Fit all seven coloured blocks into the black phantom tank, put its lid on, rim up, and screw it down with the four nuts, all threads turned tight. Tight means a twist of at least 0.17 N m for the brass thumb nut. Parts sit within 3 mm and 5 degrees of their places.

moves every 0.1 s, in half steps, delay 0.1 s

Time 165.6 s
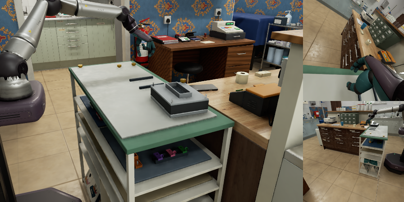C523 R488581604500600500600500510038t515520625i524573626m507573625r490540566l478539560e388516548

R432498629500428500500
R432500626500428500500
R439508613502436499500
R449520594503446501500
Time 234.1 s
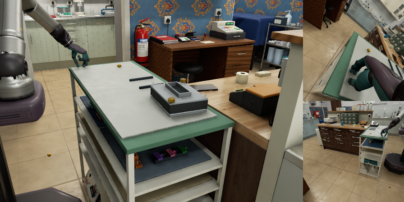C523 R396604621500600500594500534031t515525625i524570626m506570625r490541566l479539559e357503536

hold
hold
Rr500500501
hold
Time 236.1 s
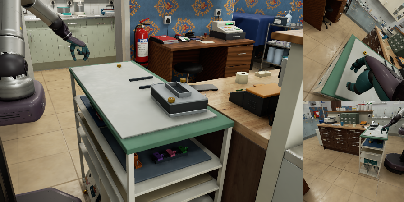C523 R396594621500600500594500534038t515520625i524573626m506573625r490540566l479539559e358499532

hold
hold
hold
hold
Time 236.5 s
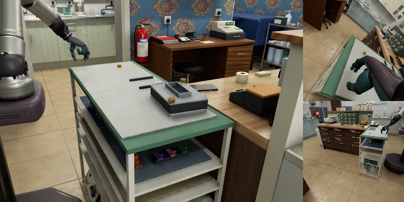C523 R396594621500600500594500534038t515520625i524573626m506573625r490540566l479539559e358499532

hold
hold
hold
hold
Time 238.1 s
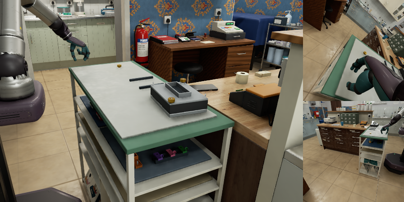C523 R396594621500600500594500534038t515520625i524573626m506573625r490540566l479539559e358499532

hold
hold
hold
hold
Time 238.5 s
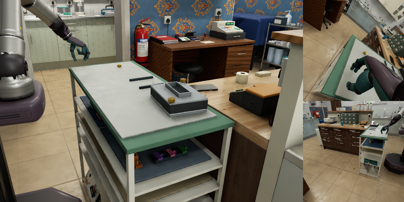C523 R396594621500600500594500534038t515520625i524573626m506573625r490540566l479539559e358499532

hold
hold
hold
hold
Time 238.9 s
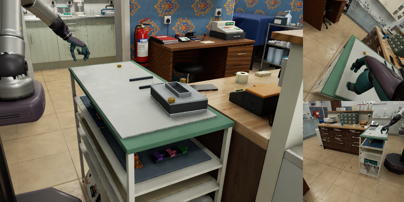C523 R396594621500600500594500534038t515520625i524573626m506573625r490540566l479539559e358499532

hold
hold
hold
hold
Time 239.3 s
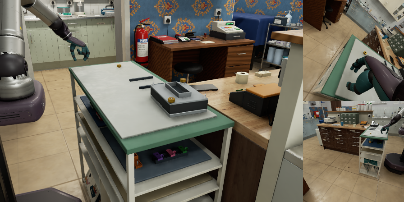C523 R396594621500600500594500534038t515520625i524573626m506573625r490540566l479539559e358499532

hold
hold
hold
hold
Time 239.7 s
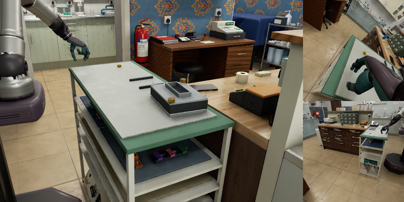C523 R396594621500600500594500534038t515520625i524573626m506573625r490540566l479539559e358499532

R499508498
R497516499
R497516499
hold
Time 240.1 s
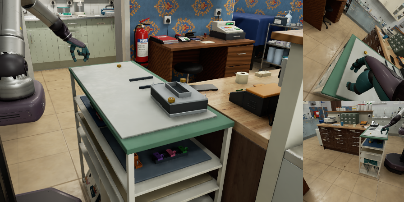C523 R396596621500600500594500534038t515520625i524573626m506573625r490540566l479539559e358500533

hold
hold
hold
hold
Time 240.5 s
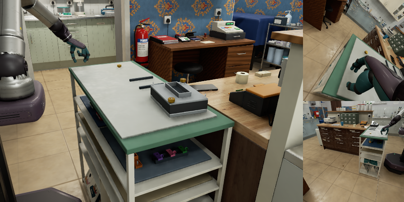C523 R396597621500600500594500534038t515520625i524573626m506573625r490540566l479539559e358500533

hold
hold
hold
hold
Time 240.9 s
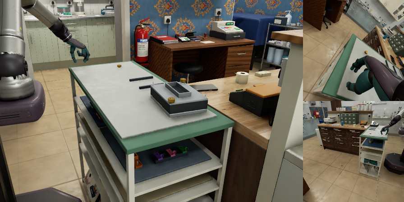C523 R396597621500600500594500534038t515520625i524573626m506573625r490540566l479539559e358500533

hold
hold
hold
hold
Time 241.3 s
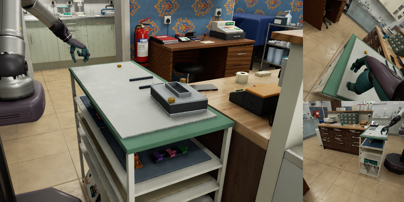C523 R396597621500600500594500534038t515520625i524573626m506573625r490540566l479539559e358500533

hold
hold
hold
hold
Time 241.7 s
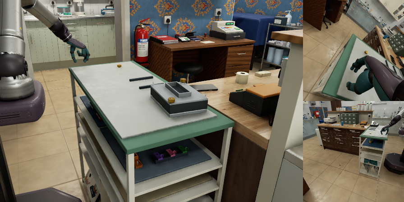C523 R396597621500600500594500534038t515520625i524573626m506573625r490540566l479539559e358500533

hold
hold
hold
hold
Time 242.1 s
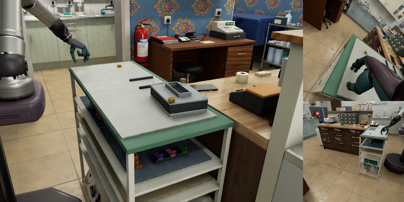C523 R396597621500600500594500534038t515520625i524573626m506573625r490540566l479539559e358500533

hold
hold
hold
hold
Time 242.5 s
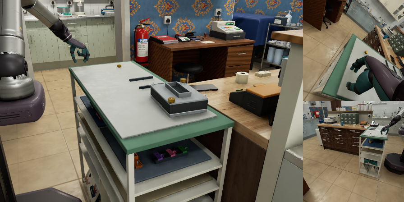C523 R396597621500600500594500534038t515520625i524573626m506573625r490540566l479539559e358500533

hold
hold
hold
hold
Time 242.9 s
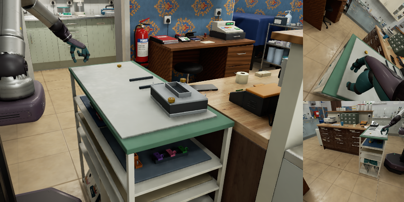C523 R396597621500600500594500534038t515520625i524573626m506573625r490540566l479539559e358500533

R499464498
R504430498502498499500
R522410499502490499500
R550418500500482500500
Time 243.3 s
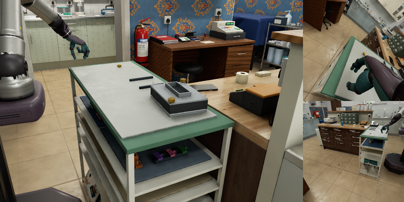C523 R397588621500600500593500536038t515520625i524573626m506573625r490540566l479539559e360497529

R591444505500468500500
R621472509500458500500
R642490509500450500500
R649496509502448499500
